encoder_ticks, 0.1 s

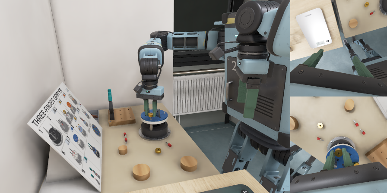R joints 99 38 -106 104 -92 75 -165, 428 -172 127, 0 0 -100, 78 -62 0, 24. L joints 98 50 -74 134 -78 101 -129, 291 194 282, 0 0 -100, -57 -82 0, 94. Torso joints 520. Base. Camera 663 553 473, -26 -91 -33, -96 29 -4
3177,2478,839,3236,1004,2903,172,24,3161,2621,1205,3576,1162,3202,576,94,520,0,0,2048

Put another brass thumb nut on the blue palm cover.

3173,2477,838,3235,1000,2900,172,18,3161,2621,1204,3576,1162,3202,576,94,520,0,0,2048
